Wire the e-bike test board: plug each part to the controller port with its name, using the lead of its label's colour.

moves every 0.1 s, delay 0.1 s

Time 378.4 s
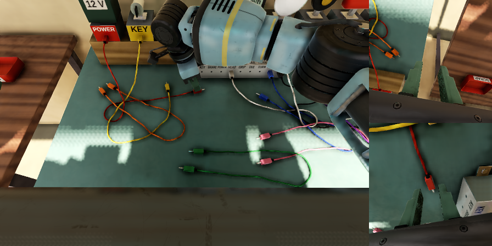C560 R512607343530595505482501598027e561546300 L401568311500595531400500502027e356537234 E500560

hold
R500507499500497500500
R499514499500494500500
R499517499500495500500
R500515500500497500500
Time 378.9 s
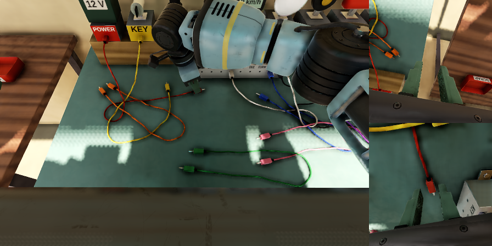C560 R512611343530595506477501597027e561548299 L401568311500595531400500502027e356537234 E500560

R500511500
R500507500
R500504500
hold
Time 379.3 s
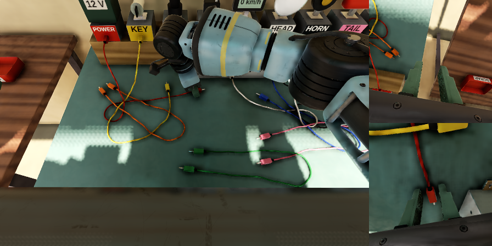C560 R512615343530595507475501597027e561550299 L401568311500595531400500502027e356537234 E500560

hold
R500502500500500500473
hold
hold
hold
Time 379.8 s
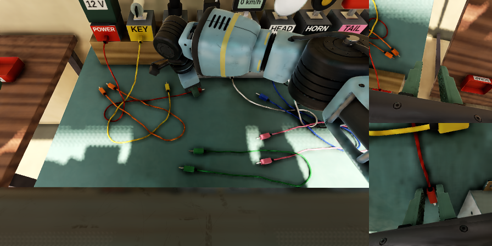C560 R512615343530595507475501597012e560550299 L401568311500595531400500502027e356537234 E500560

hold
hold
R501492501e501492502
R501483501500499500500
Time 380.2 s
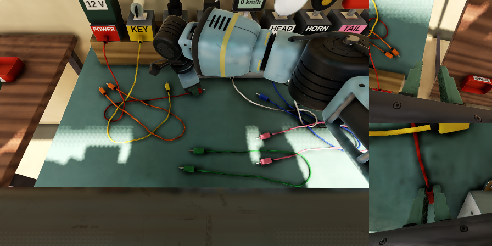C560 R512614343530595507475501597011e561549299 L401568311500595531400500502027e356537234 E500560

R500478500499493501500
R500481499498487502500
R501482500499484502500
R502482499499482502500
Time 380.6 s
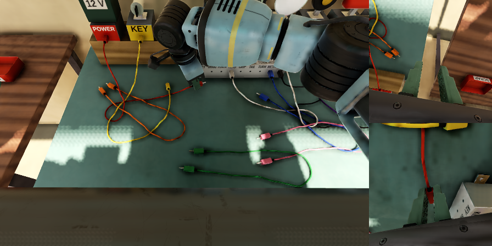C560 R512605343526596510460501592011e565544300 L401568311500595531400500502027e356537234 E500560

R504481498498481502500
R506482497498481502500
R510486495499481501500e524489498
R514489494500481501500e527489497
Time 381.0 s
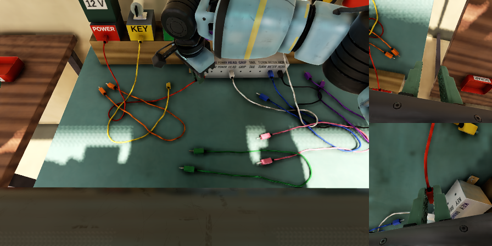C560 R515598341520597515435501576011e574540299 L401568311500595531400500502027e356537234 E500560

R516493493500482501500
R517496492500482501500
R517499492500481500500
R518501493500481500500
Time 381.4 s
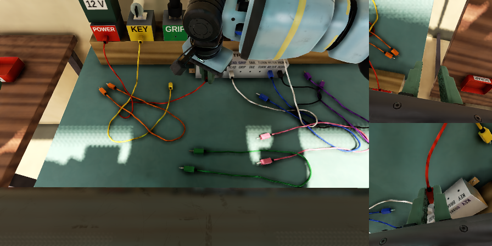C560 R522596338514597521417500556011e586538297 L401568311500595531400500502027e356537234 E500560

R518503494500481500500
R518505496501482500500
R516508499502482500500
R515511502502481499500e520502492
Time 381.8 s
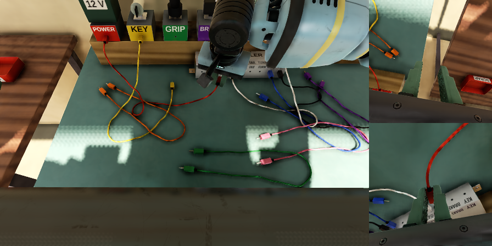C560 R530598336507596525405499531011e597539293 L401568311500595531400500502027e356537234 E500560

R511513506502481499500e516503493
R508514510502482499500e511505495
R506517514502486499500
R505518518502490499500
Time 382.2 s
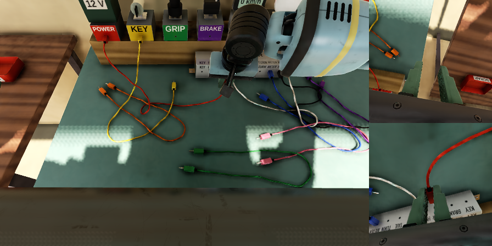C560 R533603339502596529400500507011e601540291 L401568311500595531400500502027e356537234 E500560

R503513521501495500500
R501509520
R500504512
hold
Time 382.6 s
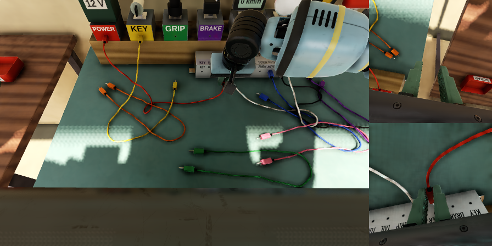C560 R534608348500596530400500501011e600544292 L401568311500595531400500502027e356537234 E500560

hold
hold
R501500504
R501500507
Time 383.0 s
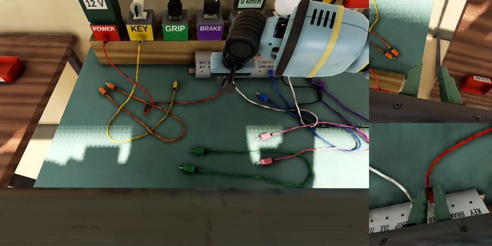C560 R535608348500595530400500501011e600544292 L401568311500595531400500502027e356537234 E500560

R500500507
R499500507
R499500508
R500500509
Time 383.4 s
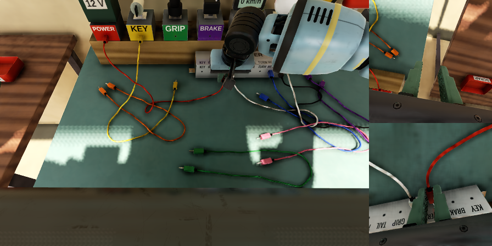C560 R534608351500596530400500501011e598544293 L401568311500595531400500502027e356537234 E500560

R500500507
hold
hold
R500501513503499500500
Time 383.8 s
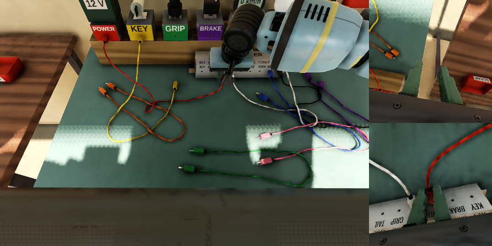C560 R534608352500596529400500501011e597544293 L401568311500595531400500502027e356537235 E500560

R500501519505499500500
R500501519505500500500e495498502
R500501521506500500500
R500501521
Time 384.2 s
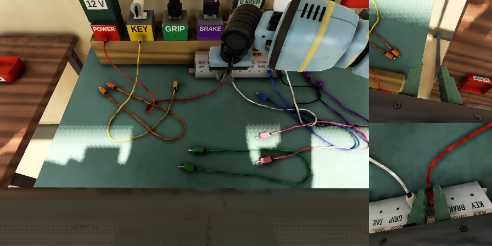C560 R534609355501595531400501501011e595544295 L401568311500595531400500502027e356537235 E500560

R500501515504500501500
R500501506502500501500
R500500497499500501500
R500500495
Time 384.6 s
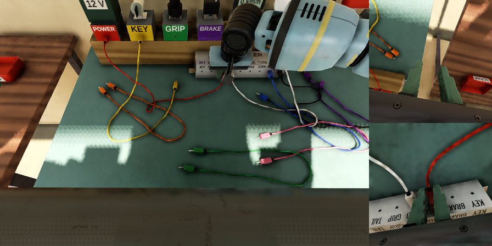C560 R535608354501595530400500501011e596544294 L401568311500595531400500502027e356537234 E500560

hold
hold
hold
R499500500
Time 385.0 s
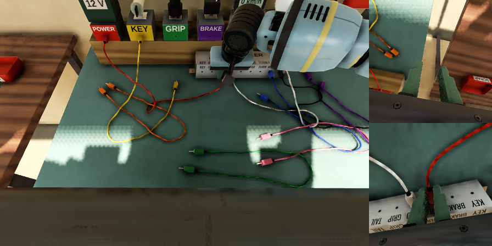C560 R535608354500595530400500501011e597544293 L401568311500595531400500502027e356537234 E500560

R500500503499500500510
R500500504499500500509
hold
hold
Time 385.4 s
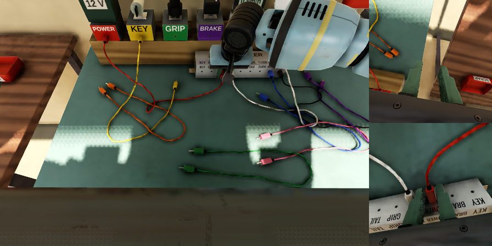C560 R534608355500596529400500501020e596544293 L401568311500595531400500502027e356537234 E500560

hold
hold
R500490497 L509503504
R500480492 L519506508
R502472483 L530509512500501500500
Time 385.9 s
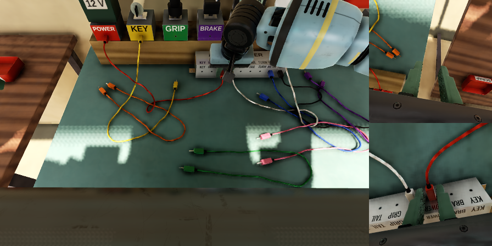C560 R535604354500596529400500501020e597542293 L404569312500595531400500502027e357538238 E500560

R506470474e518481492 L537511515e509503535
R520471471e529481486 L543513517500501500500e514502540
R534476471500500500507e537486479 L547514519500502500500e519504546
R543480473e542491473 L548515520e523509547
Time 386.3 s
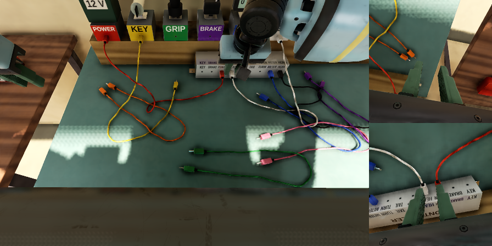C560 R542592342500595530400500501021e609535287 L422575319501595531400500504027e363539256 E500560

R545482475e542492469 L548514520500501500500e526509545
R546482475 L548514519
R546483476 L547514519501502500500
R546484476 L547513519
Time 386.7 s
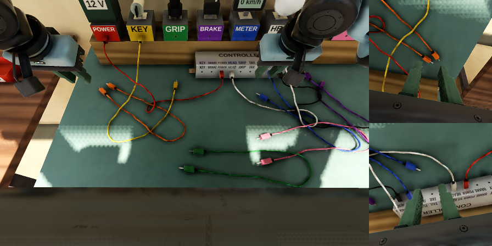C560 R561585331500595530400500501027e626533272 L443581328501595531400499505027e376544274 E500560

R546483476500501500500 L548511520
R546483477 L548503520500501499500e538501533
R547483477 L548495520500502499500e541495531
R546483476 L548491520500502500500e543494528
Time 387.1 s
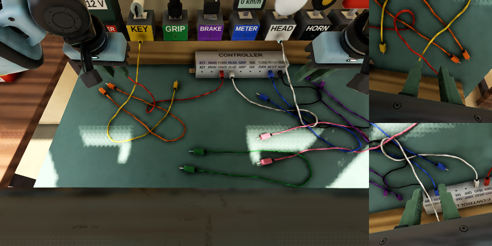C560 R581577321500595530400500501027e639533253 L464583336502595531400500507027e393544288 E500560

R545483477 L548493520e545495525
R542484479 L547503519501501500500e544500521
R538487481500500500500 L544515519501501500500e541506516
R529489485 L538528517e536513511
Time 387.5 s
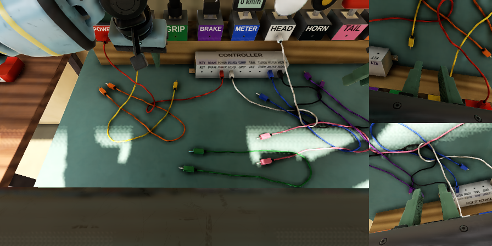C560 R599570311500595531400499501027e645534235 L484584344502595531400499509027e413544298 E500560

R520492490 L531537514500501500500e531517507
R510497495 L521542511500502500500e521520503
R504499499 L513540508e512519500
L505533505
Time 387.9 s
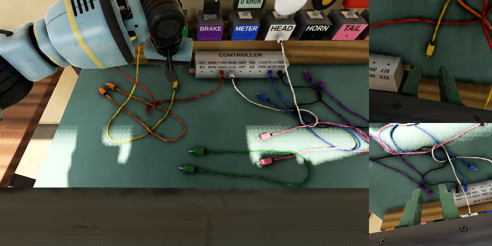C560 R605568308500595531400499501027e647535229 L494601349502595531401499511027e423552299 E500560

L500524503
L499513501
hold
hold
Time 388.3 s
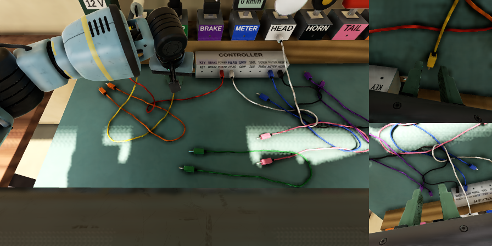C560 R605568308500595531400500501027e647535229 L494607350502595531401499511027e424555299 E500560

L499500500
hold
hold
R499500500
hold
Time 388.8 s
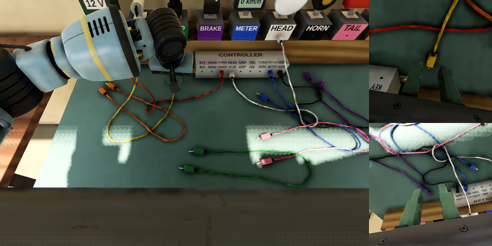C560 R605568308500595531400500501027e647535229 L494607350502595531401499511027e424555299 E500560

hold
hold
L500507500
L500514499500501500500
L500517499
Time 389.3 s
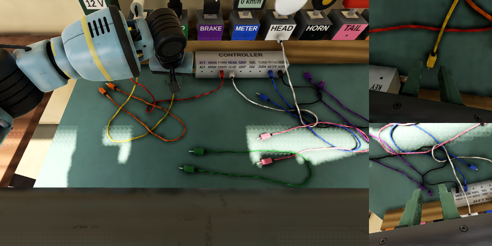C560 R605568308500595531400500501027e647535230 L494609350502595531401499511027e424557299 E500560

L500514500500501499500
L500511500
L500508500
hold
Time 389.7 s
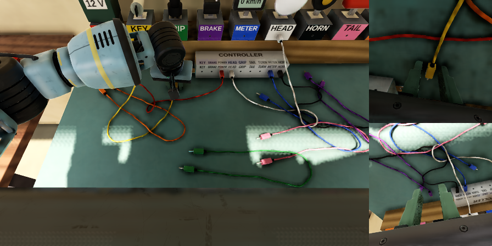C560 R605568308500595531400500501027e647535230 L494615349503595531401499512027e423559298 E500560

hold
L500502500500500500473
hold
hold
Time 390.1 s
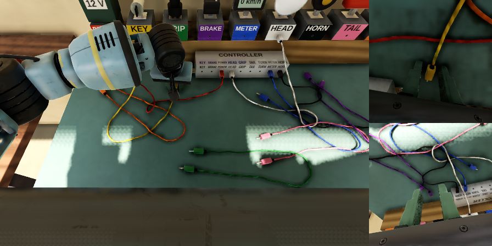C560 R605568308500595531400500501027e647535230 L493615350502595531401499512015e423559298 E500560

L503502499
hold
hold
hold
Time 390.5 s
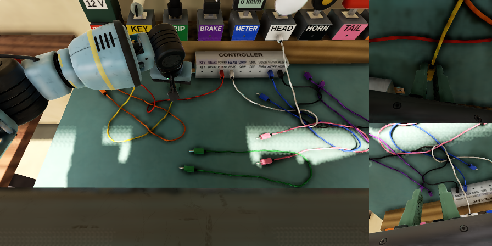C560 R605568308500595531400500501027e647535230 L494615350503595531401499512011e423559298 E500560

L502494499
L502484499
R500500500 L501471500501499500500e500483504
L503464498501498501500e501479504
L512464492502497500500e508481505
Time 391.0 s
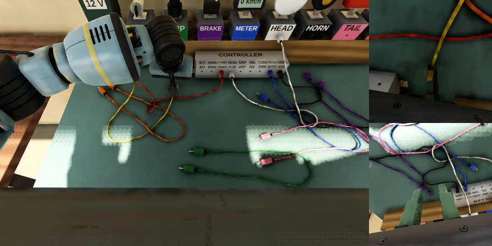C560 R605568308500595531400500501027e647535229 L494606349503595532401499511011e423554299 E500560

L523472485502496500500
L532484479502496500500
L536497479502496500500
L535513487502496500500
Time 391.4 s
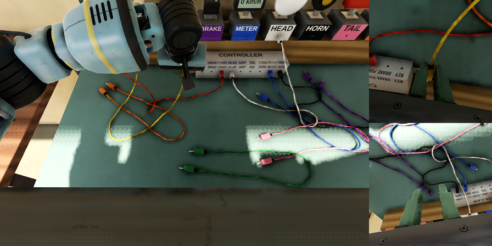C560 R605568308500595531400500501027e647535230 L505596342501594535400499506011e432551301 E500560

L531522499502496500500
L522526513
L512523522501499499500e518507498
L505517523e512503499
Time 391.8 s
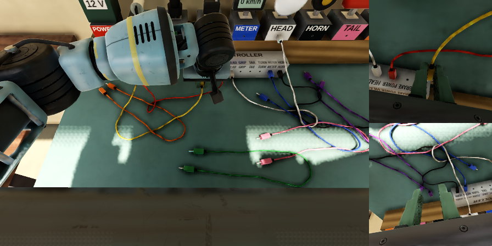C560 R605568308500595531400500501027e646535230 L516606344499593537400499501011e444555300 E500560

L501509519
L500504511
hold
hold
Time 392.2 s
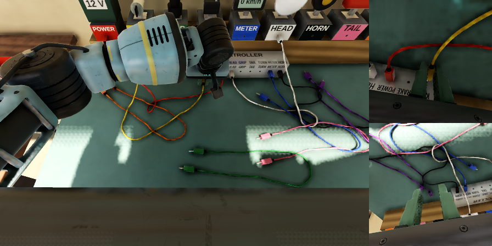C560 R605568308500595531400500501027e647535230 L517609350500593537400499501011e446556300 E500560

hold
L500500503
L500500506
L500499507500499500500
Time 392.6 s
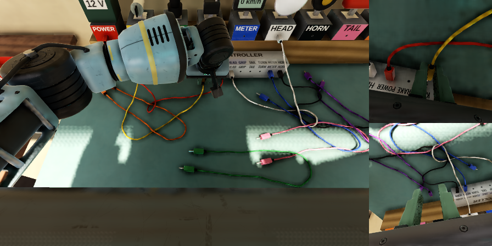C560 R605568308500595531400500501027e647535230 L517609351500593537400499501011e447556300 E500560

L500499507
L500500509
L500500510
L500500509
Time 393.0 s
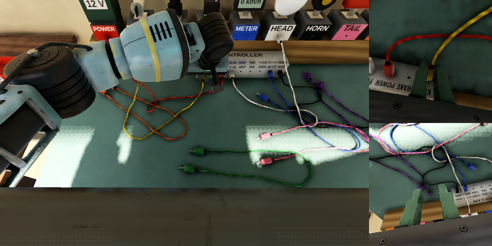C560 R605568308500595531400500501027e647535230 L517609354499593537400499500011e449555300 E500560

hold
hold
hold
L500501512503501500500
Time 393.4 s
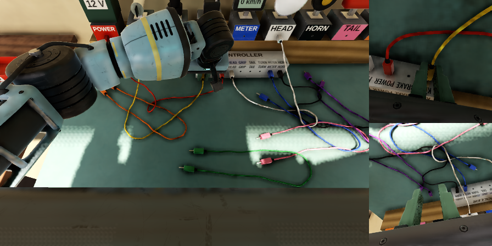C560 R605568308500595531400500501027e647535230 L517609355499593536400499500011e449555300 E500560

L500502518504501500500
L500502520505500499500
L500502522505500499500
L500502522
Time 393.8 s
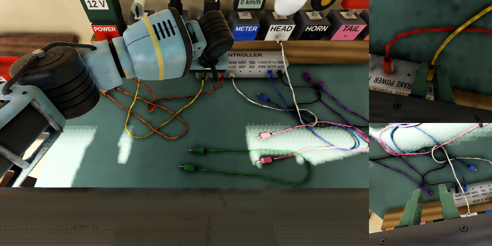C560 R605568308500595531400500501027e647535231 L517609358498593538400498499011e451555301 E500560

L500502516
L500501507502501499500
L500500498500501499500
L500500496499501499500
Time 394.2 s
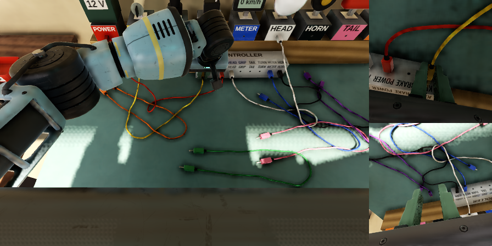C560 R605568308500595531400500501027e647535229 L517609356499593537400499500011e449555299 E500560

hold
hold
hold
L501500500
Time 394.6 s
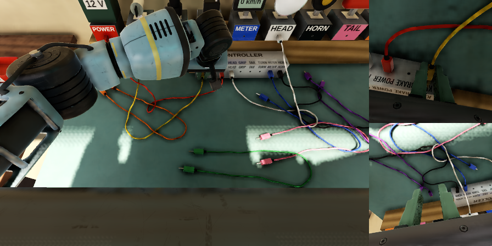C560 R605568308500595530400500501027e647535229 L517609356499593537400499501011e449556299 E500560

L501500503499500500510
L501500504500500500509
L500501502
hold
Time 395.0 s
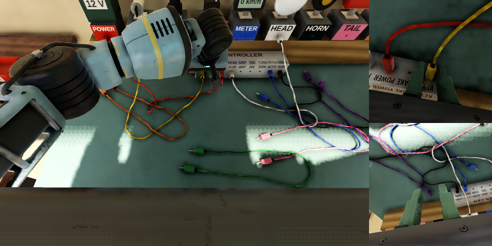C560 R605568308500595531400500501027e647535229 L517609357499593537400499501020e450555299 E500560

hold
hold
hold
R493502499500497499500 L500490497e498491502
R484505497499493499500 L499479491
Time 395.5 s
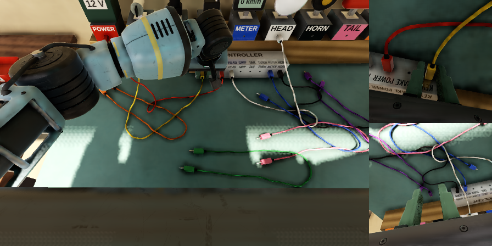C560 R604568308500595531400500501027e646535230 L517609357499593537400499501020e449554300 E500560

R475508494498489499500 L497471482
R468510493497486499500 L491470474499500500500
R464511493497484499500 L475473474
R461512493498482499500 L459480476499500500507
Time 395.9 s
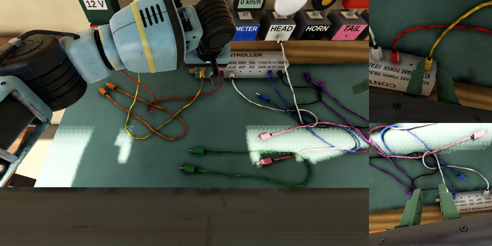C560 R593572306497596527401501483027e645534236 L514597349500593537400499501020e440550301 E500560

R460513494498481499500 L449484479e446494497
R460512495498482499500e491495526 L448485482498500500500e448491494
R461512497497482500500e489494528 L448485483
R461512498498482500500 L447486484
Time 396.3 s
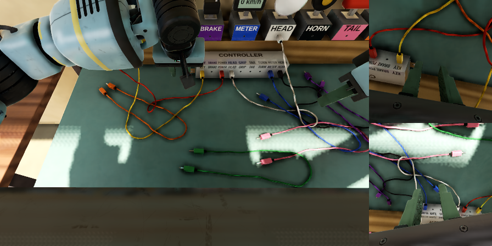C560 R576577304491597523410502457027e642532247 L494589340500593536400500501027e417547299 E500560

R461513497498481500500 L446488484
R460512496499481500500 L447490484498500501500
R459512495499482501500 L446491483
R459513494499482501500e481500530 L446490484
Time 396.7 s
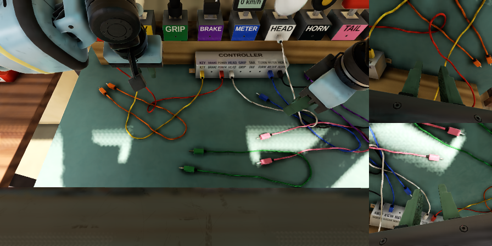C560 R559583303486598517425500434027e635533261 L471584334500594534400499501027e396546290 E500560

R459513492500482501500 L447489484499500500500
R459512491500482502500 L448488484e456491464
R459512489500481502500 L448488484499501500500
R460513489500481502500 L447488484
